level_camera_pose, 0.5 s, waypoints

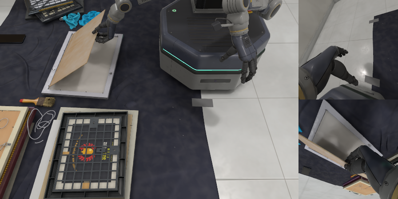R -273 800 1005, -94 34 4, 34 94 -9, 0, tips 15 40 124, 21 53 125, 4 54 125, -12 54 121, -27 61 109. L 307 686 648, -13 99 2, -58 -9 81, 96, tips 15 12 123, 21 -106 124, 4 -106 125, -13 -107 122, -28 -104 102. Camera 984, -1 80 60, 100 1 0
R432700501406534504534594491000t500500500i500500500m500500500r500500500l500500500 L577671412487599502442491581096t500500500i500500500m500500500r500500500l500500500

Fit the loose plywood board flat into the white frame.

R431702499406534506534594496000t501518493i499490496m500495499r500498499
